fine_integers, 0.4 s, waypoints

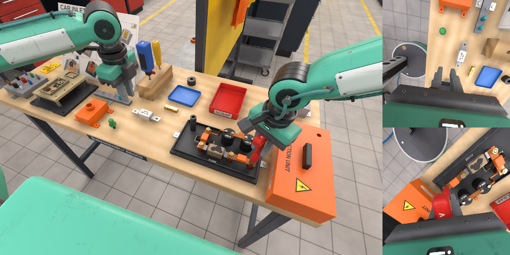R 454 -62 120, 0 0 -100, 55 83 0, 21. L 483 354 169, 0 0 -100, 100 -6 0, 18. Base. Camera 128 26 547, 60 21 -77, 32 -95 0
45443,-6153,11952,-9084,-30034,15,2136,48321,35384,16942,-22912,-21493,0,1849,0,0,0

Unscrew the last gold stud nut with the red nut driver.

45416,-5970,11992,-2780,-31245,34,0,48289,35383,16905,-22931,-21455,30,1849,2,6,-2
